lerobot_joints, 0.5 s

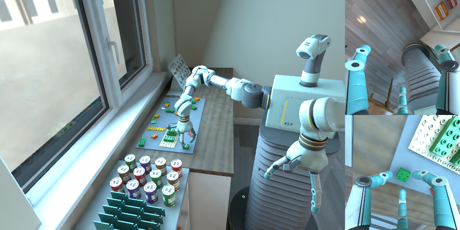R joints 83 121 -99 127 -123 90 -25, 152 -545 62, 0 0 -100, -100 -10 0, 50, tips 0 -33 147, 29 17 147, -28 16 147. L joints 118 6 -99 72 -100 115 -63, 511 -15 320, 0 0 -100, 0 -100 0, 142, tips 0 82 147, 71 -41 147, -71 -41 147. Torso joints 313. Base. Camera 1050 -119 841, -75 -42 -51, -45 89 -7
{"right_j1.pos": 82.7, "right_j2.pos": 120.7, "right_j3.pos": -99.3, "right_j4.pos": 126.9, "right_j5.pos": -122.7, "right_j6.pos": 89.5, "right_j7.pos": -25.4, "right_grip.pos": 35, "right_thumb_x.pos": 0.0, "right_thumb_y.pos": -33.1, "right_thumb_z.pos": 146.7, "right_index_x.pos": 28.7, "right_index_y.pos": 16.5, "right_index_z.pos": 146.6, "right_middle_x.pos": -28.3, "right_middle_y.pos": 16.3, "right_middle_z.pos": 146.6, "left_j1.pos": 118.1, "left_j2.pos": 6.1, "left_j3.pos": -98.8, "left_j4.pos": 72.1, "left_j5.pos": -99.7, "left_j6.pos": 114.6, "left_j7.pos": -63.2, "left_grip.pos": 100, "left_thumb_x.pos": 0.0, "left_thumb_y.pos": 82.0, "left_thumb_z.pos": 146.6, "left_index_x.pos": 71.1, "left_index_y.pos": -41.0, "left_index_z.pos": 146.5, "left_middle_x.pos": -71.1, "left_middle_y.pos": -41.1, "left_middle_z.pos": 146.5, "t1.pos": 313.3, "forward.pos": 0.0, "left.pos": 0.0, "turn_left.pos": 0.0}

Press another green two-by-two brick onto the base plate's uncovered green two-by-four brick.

{"right_j1.pos": 84.8, "right_j2.pos": 119.5, "right_j3.pos": -106.5, "right_j4.pos": 125.9, "right_j5.pos": -124.9, "right_j6.pos": 84.7, "right_j7.pos": -24.0, "right_grip.pos": 35, "right_thumb_x.pos": 0.0, "right_thumb_y.pos": -33.2, "right_thumb_z.pos": 146.7, "right_index_x.pos": 28.9, "right_index_y.pos": 17.4, "right_index_z.pos": 146.4, "right_middle_x.pos": -28.7, "right_middle_y.pos": 16.6, "right_middle_z.pos": 147.0, "left_j1.pos": 118.2, "left_j2.pos": 6.1, "left_j3.pos": -98.8, "left_j4.pos": 72.0, "left_j5.pos": -99.7, "left_j6.pos": 114.7, "left_j7.pos": -63.3, "left_grip.pos": 100, "left_thumb_x.pos": 0.0, "left_thumb_y.pos": 82.0, "left_thumb_z.pos": 146.6, "left_index_x.pos": 71.1, "left_index_y.pos": -41.0, "left_index_z.pos": 146.5, "left_middle_x.pos": -71.1, "left_middle_y.pos": -41.1, "left_middle_z.pos": 146.5, "t1.pos": 312.5, "forward.pos": 0.0, "left.pos": 0.0, "turn_left.pos": 0.0}
